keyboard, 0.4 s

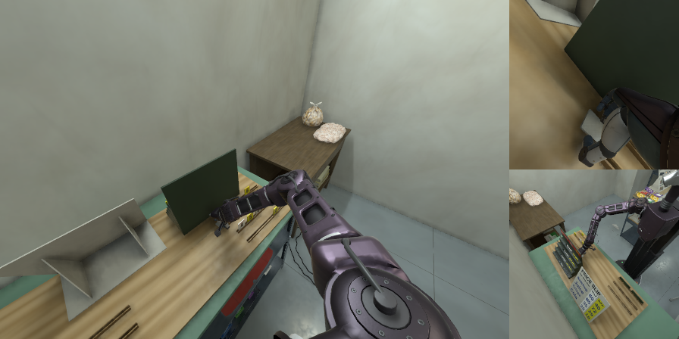R -153 667 441, 8 99 10, -79 0 61, 29, tips 13 10 91, 13 68 91, 5 37 62, -8 34 55, -18 33 50. Base. Camera 682, 0 63 78, 100 0 0

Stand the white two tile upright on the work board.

> f2
